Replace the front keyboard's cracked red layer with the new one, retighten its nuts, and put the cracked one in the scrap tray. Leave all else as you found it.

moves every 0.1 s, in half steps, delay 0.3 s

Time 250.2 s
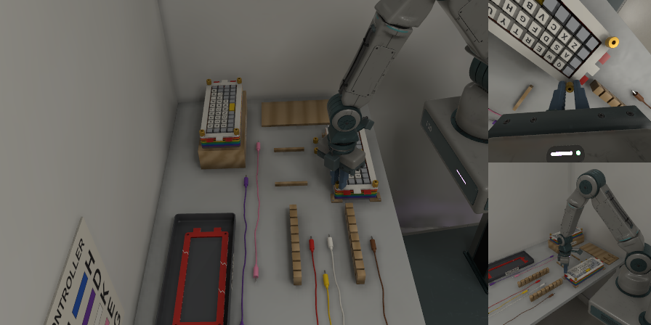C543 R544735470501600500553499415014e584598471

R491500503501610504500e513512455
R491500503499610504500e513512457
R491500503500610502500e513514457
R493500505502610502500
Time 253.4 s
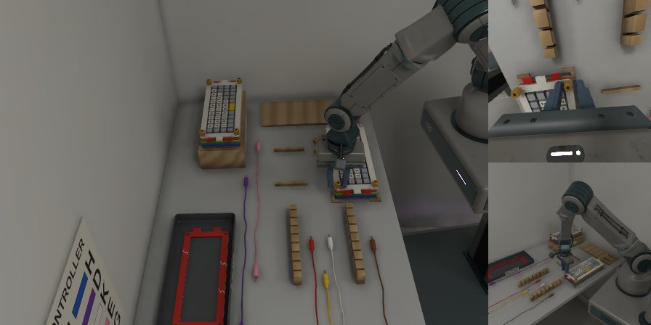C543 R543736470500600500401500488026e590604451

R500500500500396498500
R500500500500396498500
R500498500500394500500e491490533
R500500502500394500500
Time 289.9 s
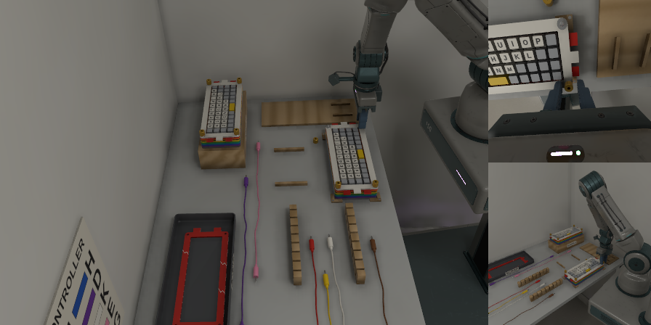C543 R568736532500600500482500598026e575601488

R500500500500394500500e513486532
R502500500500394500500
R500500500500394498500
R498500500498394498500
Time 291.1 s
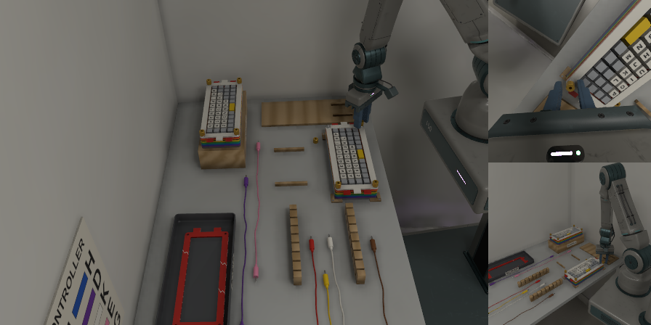C543 R567736532500600500443500418026e585594510

R498500500500396500500
R500500500498394498500
R500500500498394498500
R500500500500396500500
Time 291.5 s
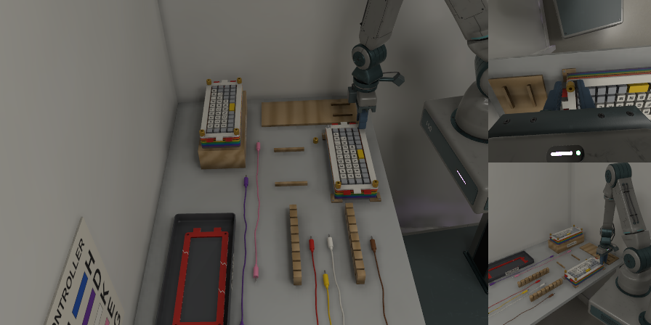C543 R567736532500600500509500400026e587593515

R500498500500396500500
R500498498500394500500
R500500500500394500500e509500518
R500500500498396500500
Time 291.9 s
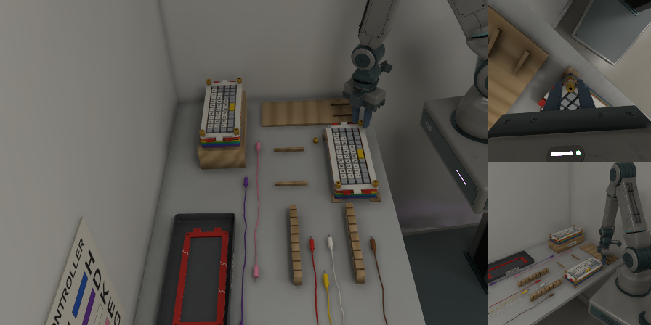C543 R567736532500600500583500444026e590592521

R500500500498396500500
R500500500500394500500
R500500498500394500500
R500500498500396500500
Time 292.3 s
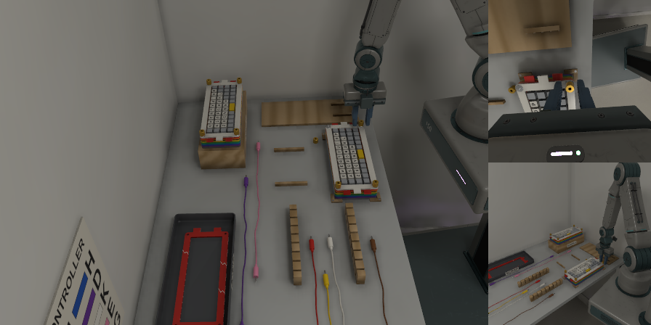C543 R567735532500600500598500519026e593593526

R500500500500396500500e511504522
R500500500500402500500
R500500500498438500500
R500500500498478500500
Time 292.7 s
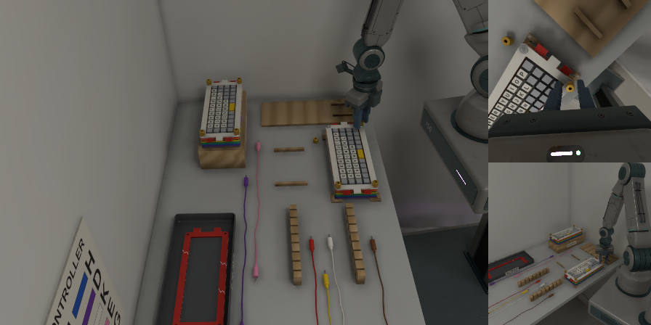C543 R567735532500600500556500583026e595593531

R500500500
hold
R502500500500502500474
hold
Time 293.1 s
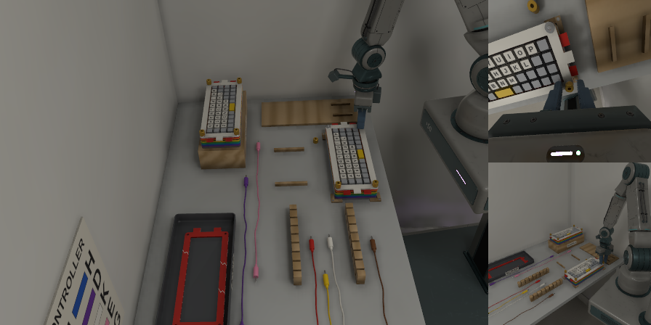C543 R567735532500600500522500598026e597594534

R500500500
hold
R500500500500504500500
R500500500500522500500
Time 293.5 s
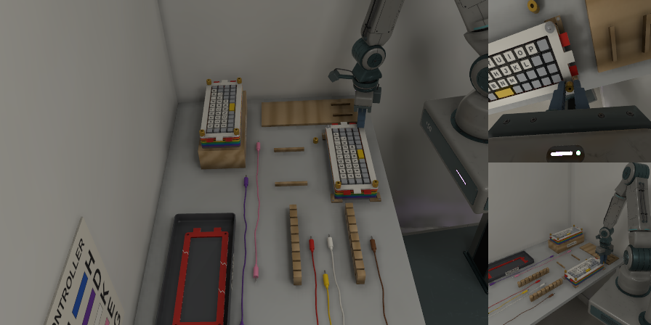C543 R567735532500600500522500597014e597594534

R500500500502548500500
R500500500502576500500
R500500500500598500500
R500500500500608500500
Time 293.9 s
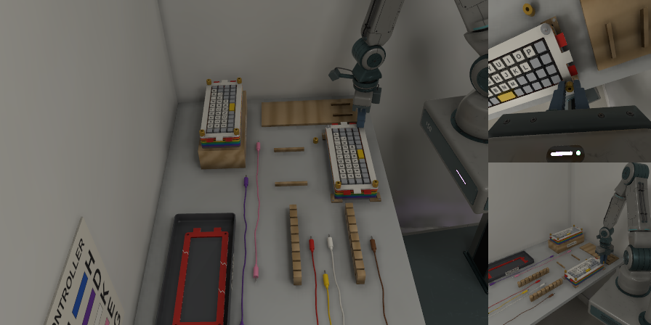C543 R567735532500600500539500592014e596593532

R500500500500610500500
R500500500502610500500
R500500500502610500500
R500500500500608500500
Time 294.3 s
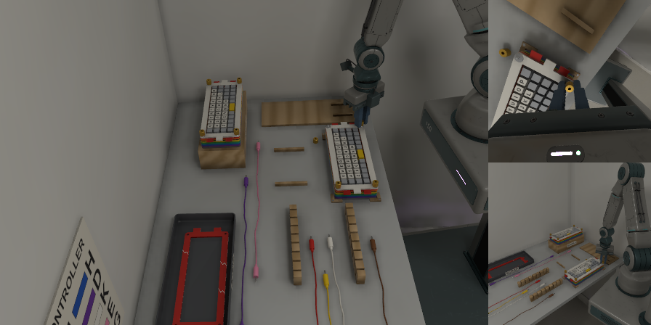C543 R567735532500600500592500539014e593593527

R500500500500608500500e484500471
R500500502500610500500
R500500502500610500500
R500500502502608500500
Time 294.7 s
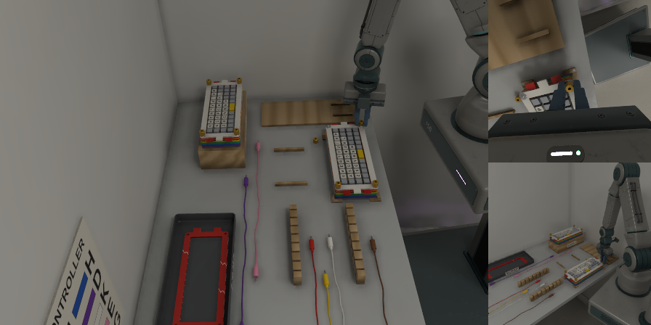C543 R568735532500600500592500460014e590592522

R498500502502608500500
R498500502502610500500
R498500502502610500500
R500500502502610500500
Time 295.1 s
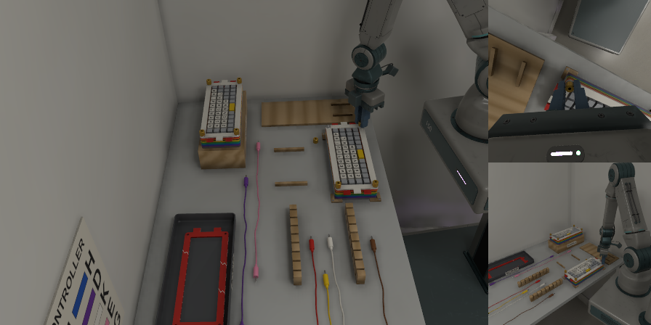C543 R568736532500600500543500410014e588593518

R500500502502608502500
R500500502502608502500
R499500504502610500500
R499500504502610500500e480510457
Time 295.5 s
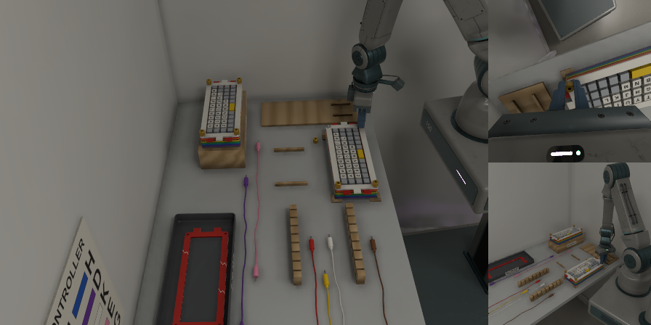C543 R568736532500600499455499411014e585593511

R499500504502610500500
R499500504502610500500
R499500504502610500500
R499500504502608500500
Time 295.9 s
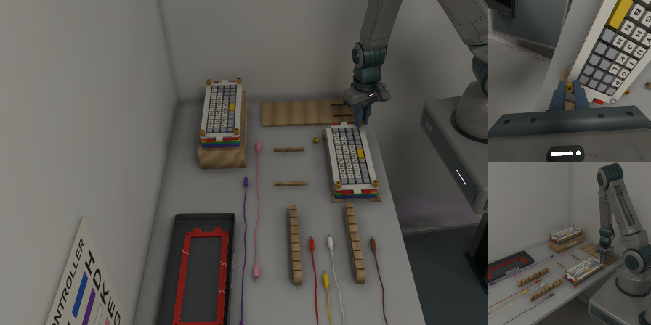C543 R568736531500600499404500472014e582595503

R499500504502608500500
R499500504502610500500
R501500504502612500500
R500500502502610500500
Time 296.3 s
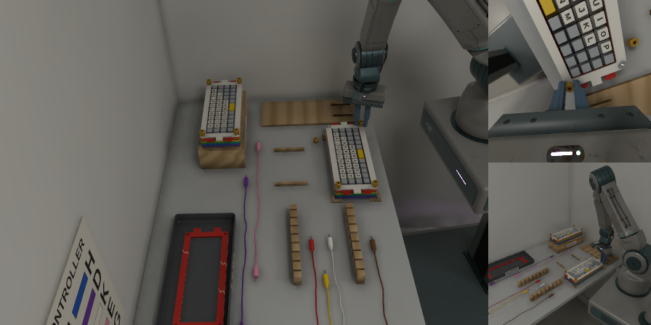C543 R567736531500600499409501541014e579597497

R498500500502610502500
R498500502502610502500
R498500502502610502500e483522463
R498500502502612500500
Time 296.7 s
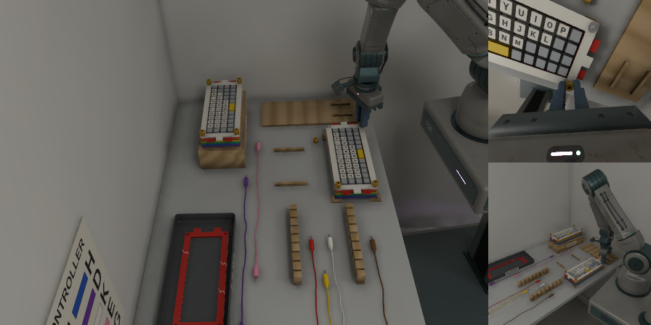C543 R568736532500600499467501595013e575601489

R500500502502606500500
R502500500500566500500
R502500500500524500500
hold
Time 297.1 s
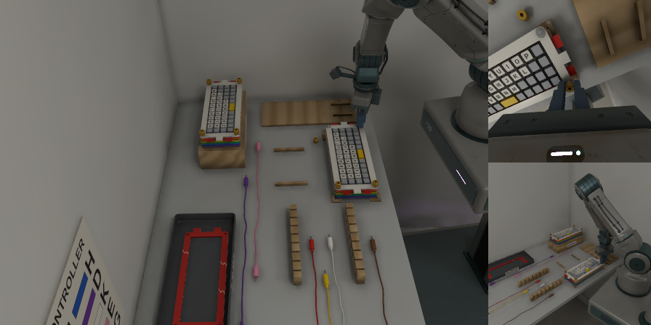C543 R567736532500600500546500589014e572605482

hold
R502500500500498500513
hold
hold
hold
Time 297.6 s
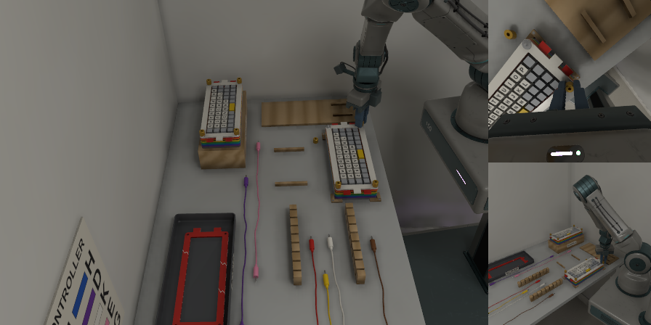C543 R567736532500600500563500578013e571606480

hold
hold
R500490500500482500500
R498478500500460500500
R496468499500434498500
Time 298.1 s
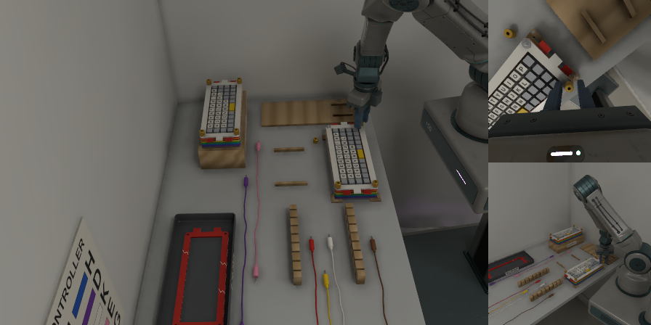C543 R568736532500600500562500578026e571606480

R490466499500414498500
R478478497500400500500
R466492497500396500500
R458498496500394498500
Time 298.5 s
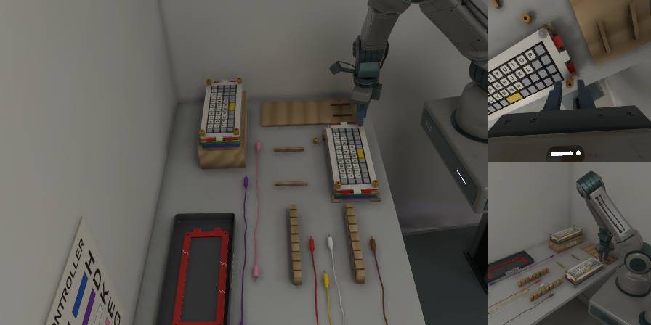C543 R567730532500600500522500598026e577600481

R458500496500394498500e502498514
R458500494500394500500
R458500494500394500500
R458500496500394498500
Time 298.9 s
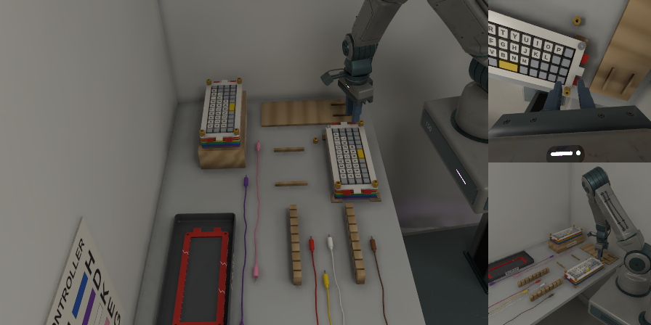C543 R559729531500600500446500584026e579598485

R460500496500394498500
R460500496498394500500
R458500496498394500500
R458500496500394500500
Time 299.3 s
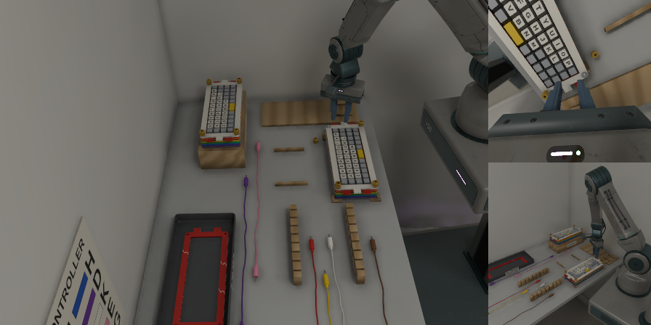C543 R550729529500600500402500521026e579597490

R458502494500394500500
R460504494500394498500
R464510497500396498500
R472530496500400500500
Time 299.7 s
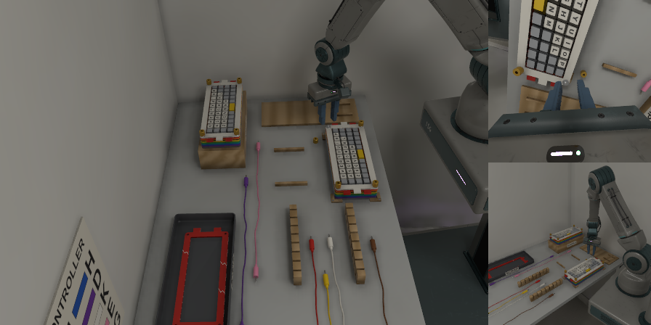C543 R541729528500600500416500445026e579597497

R482550497500408500500
R492556499500428500500e467532533
R498546500500450500500
R502524500500474500500
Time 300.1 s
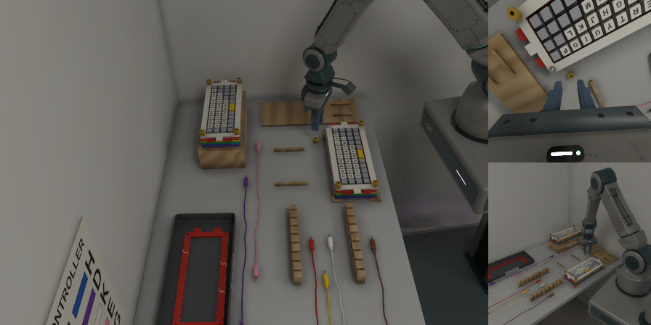C543 R535735528500600500475500403026e574601504

hold
R500500500
hold
R500502500
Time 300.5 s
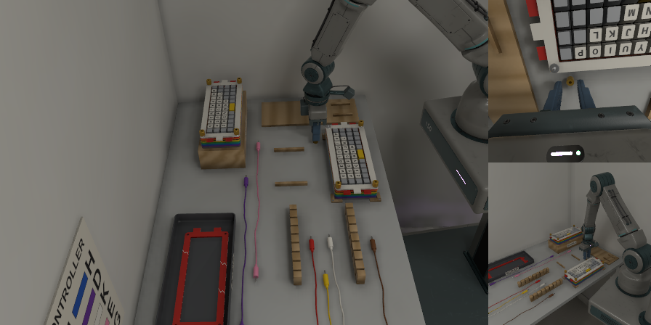C543 R534741528500600500499500400026e571605508

R502510498
R502518498
R502522498
R500520500
R500512500
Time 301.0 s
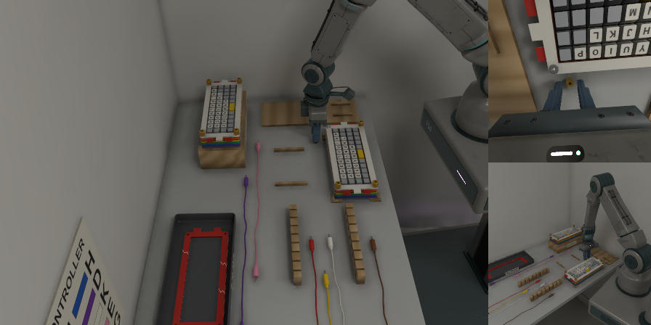C543 R535743527500600500498500400026e570606508

hold
R500500500
hold
R500500500500500500474
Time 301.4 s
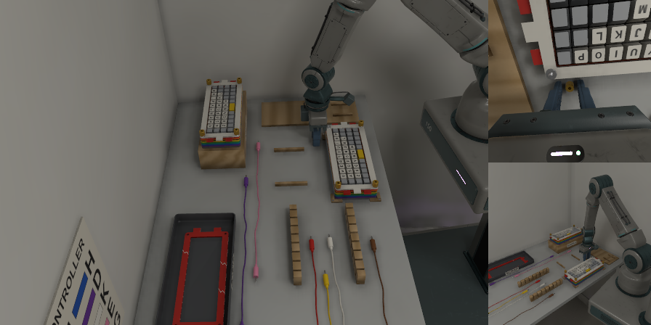C543 R535746527500600500498500400026e568608509

hold
hold
hold
hold
hold
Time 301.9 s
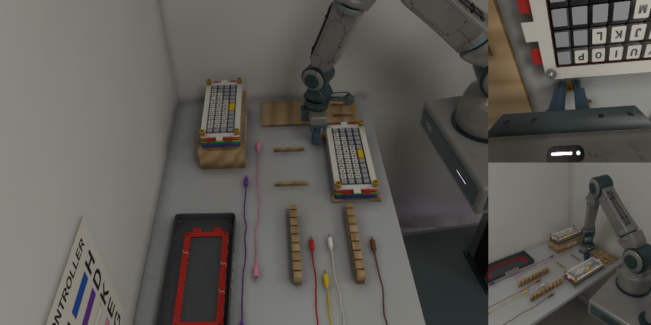C543 R535746527500600500498500400014e568608509

R500480500500482500500
R500458500500458500500
R500432498498434500500
R502420500498414498500
R506434503500400498500
R509460505500394500500
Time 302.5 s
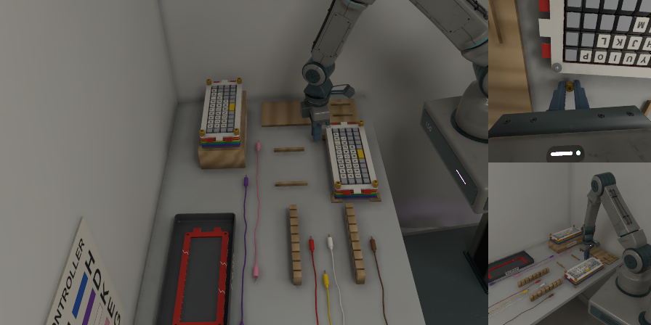C543 R535738527500600500527500404014e574602510

R513484508500394500500
R517496511500394500500
R517500509498394500500
R515500508498394498500e517500535
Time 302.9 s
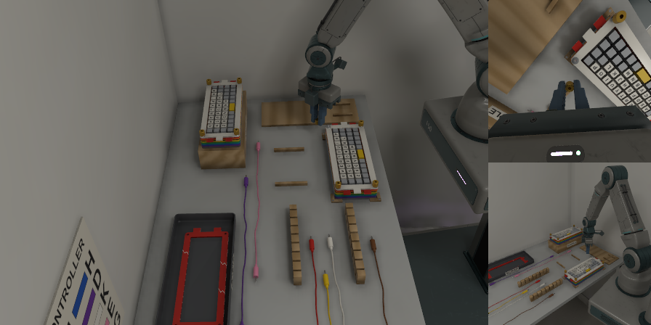C543 R537728528500600500586500449014e584596516

R517502511500394498500
R517502509500394500500
R517500509498394500500
R515502510498394500500
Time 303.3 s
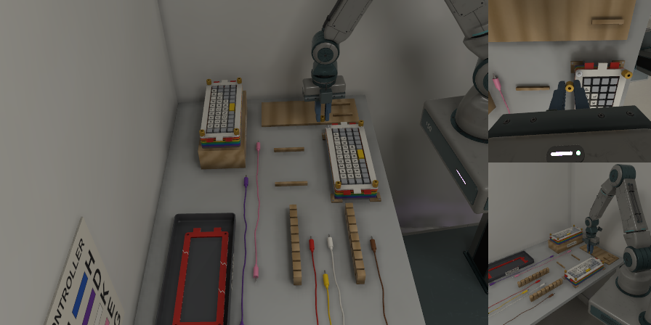C543 R540728531500600500597500525014e587595524

R511508508498398500500
R508512503500406500500
R506514501500426500500
R502514500500450500500
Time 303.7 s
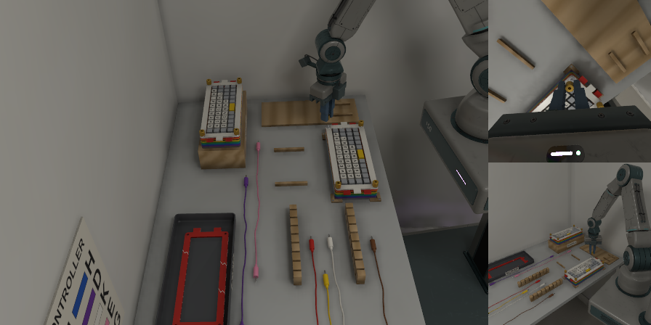C543 R543728533500600500551500586014e592597534

R500508500500474500500
hold
hold
R500506498
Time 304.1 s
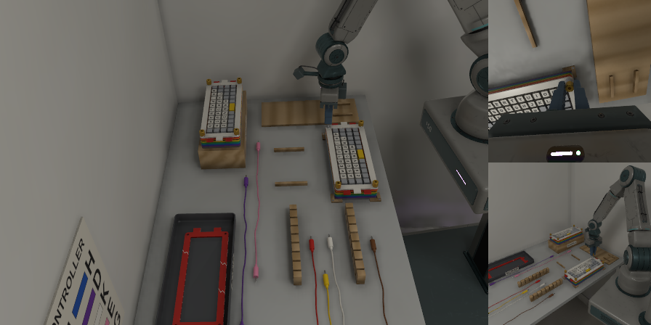C543 R544731533500600500513500599014e592599538

R500512498
R500512498
R500508500
R502508500
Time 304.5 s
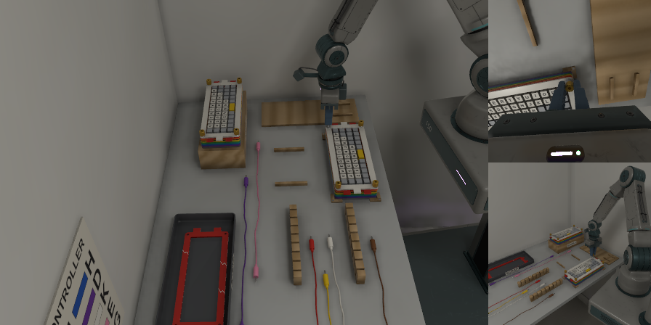C543 R544732533500600500513500599014e591600538

R500508500
hold
hold
R500502500500504500500
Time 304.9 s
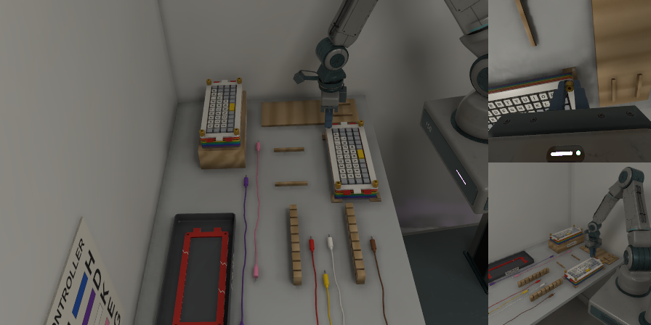C543 R544734533500600500513500599014e589601538

R500502500500516500500
R500502500500552500500
R500502500500588500500
R500502500502604500500
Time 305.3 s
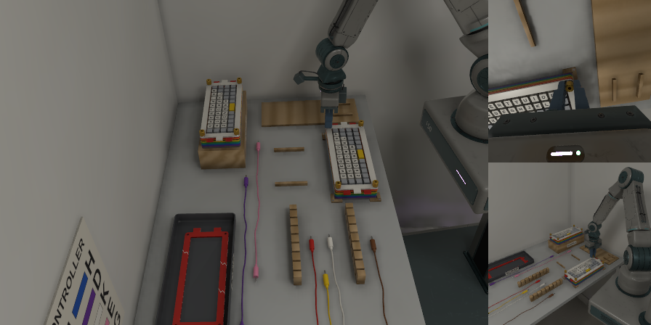C543 R544734533500600500518500598014e589600538

R500502500502606500500
R500502500502608500500
R500502500502608500500
R500502500502608500500
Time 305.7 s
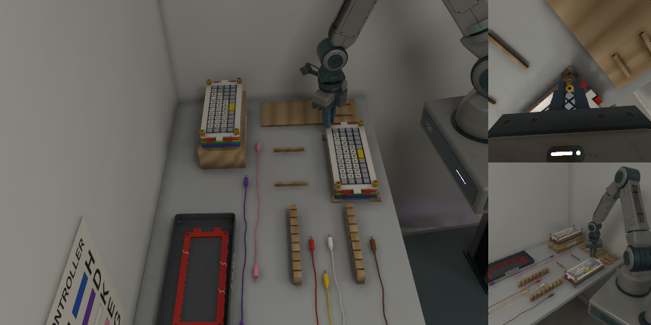C543 R544734532500600500577500564014e587599531

R500502500502608500500
R500502500502608500500
R500502502500608500500
R498502502500608500500
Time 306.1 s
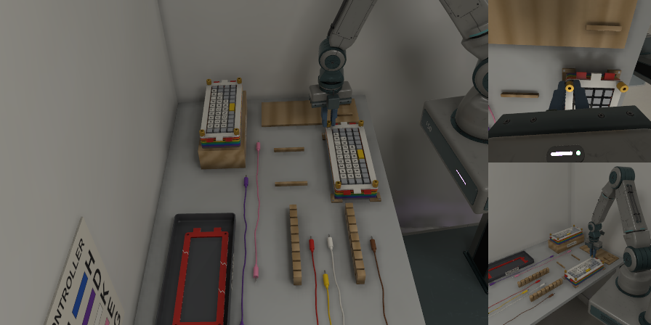C543 R544735532500600500600500491014e584598524

R498502502502608500500
R498502502502608500500
R498502502502608502500
R498502502502608502500
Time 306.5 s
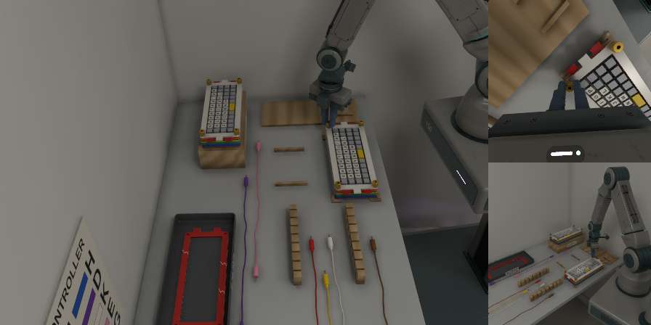C543 R544735532500600500564499423014e581598517

R498502502502608502500
R498502502502608502500
R500502502502606502500e483508455
R500502502502606500500
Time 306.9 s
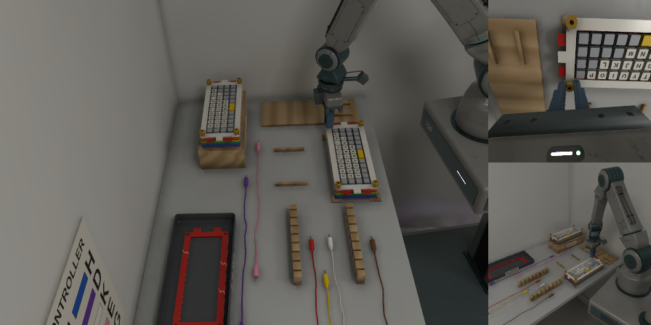C543 R544735532500600500490500400014e579598510

R498502502502608500500
R498502502502608502500
R498502502502608502500
R500502502502608502500
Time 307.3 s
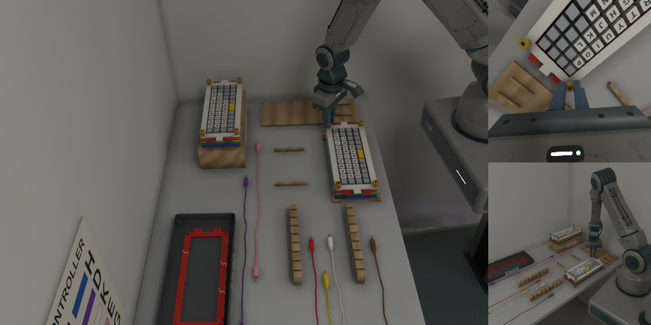C543 R544735532500600500423500436014e575600501

R500502502500608502500
R500502500500608502500
R498502500502608502500
R498502500502608502500
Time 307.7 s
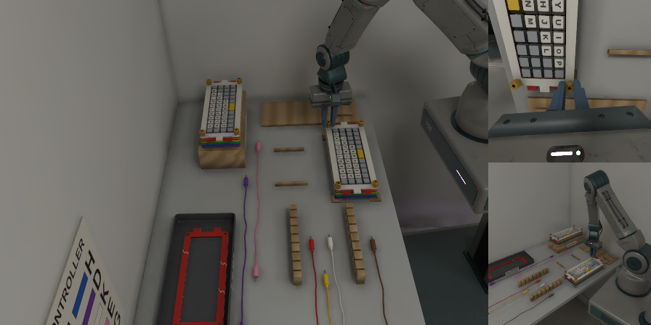C543 R544735532500600499400500509014e572603493

R498500500500608502500
R498500500500606502500
R498500500502606502500
R498500500502606502500
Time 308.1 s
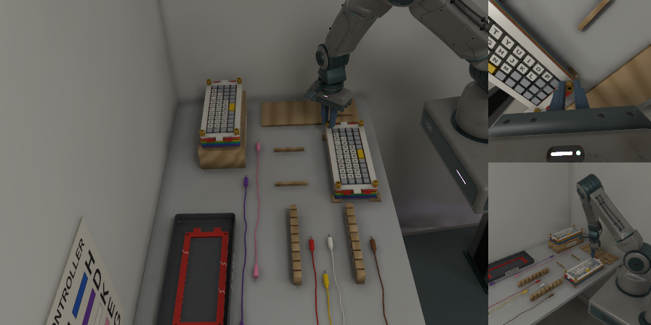C543 R544735532500600500437501577014e569607484

R498500500502606502500e488530458
R498500500502606502500
R498500500502600502500
R498500500502562502500
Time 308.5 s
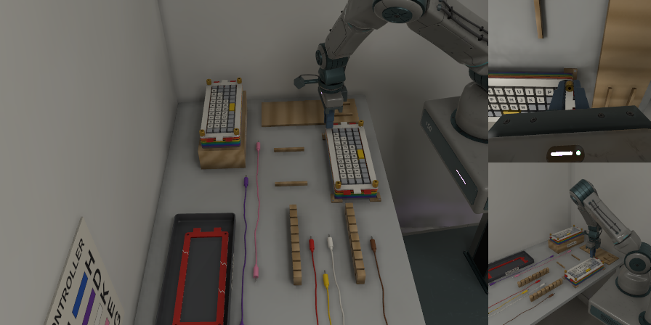C543 R544736532500600499510500599014e567613476

R498500498500522502500
R498500498500504500500
hold
hold
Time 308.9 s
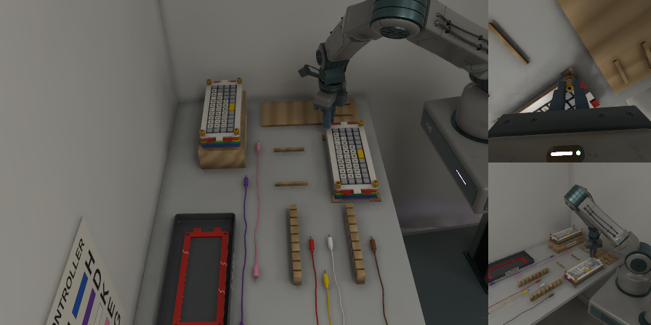C543 R544736532500600500555500584014e565616472

R498500498500492500512
R498500498500480500500
R500500500500446500500
R502500502500414500500
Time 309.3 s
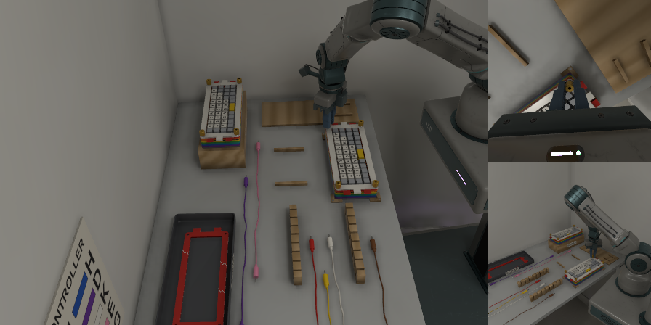C543 R544736532500600500554500584019e565616472

R502500502500398498500e508478528
R500500500500394498500
R500500500500394498500
R502500502500394500500
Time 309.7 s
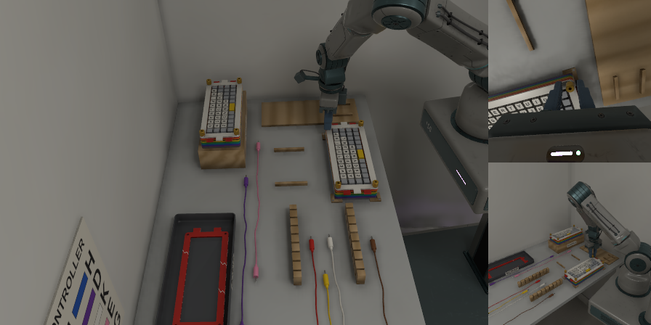C543 R544736532500600500502500600026e567612476

R502500502500394500500
R500500500500394498500
R500500500500394498500
R500500500500394498500
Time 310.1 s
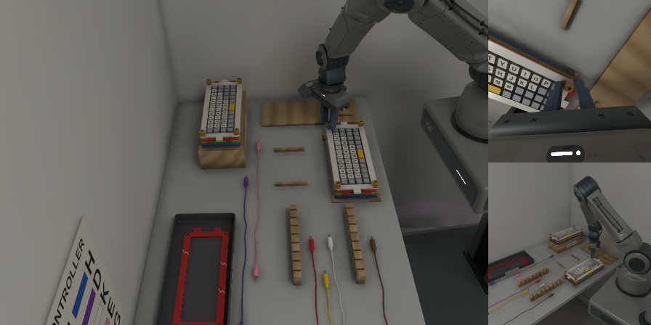C543 R544736532500600500431500572026e570607485

R500498500500394498500e513484534
R500500500500394498500
R500500500498394500500
R500500500498394498500
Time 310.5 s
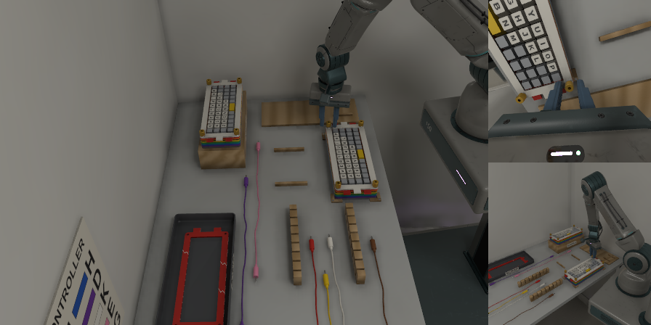C543 R544735532500600500401500511026e572603491

R500500500500396498500
R500500500500396498500
R500500502498394500500
R500500502498394500500
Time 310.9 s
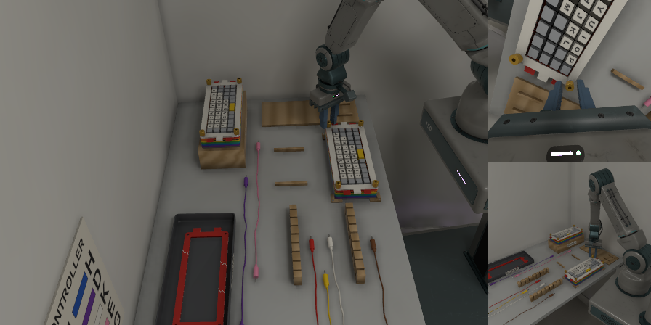C543 R544735532500600500422500437026e575600500

R500500500500394500500e512494528
R500500498500396498500
R500500498500396498500
R500498500500394500500
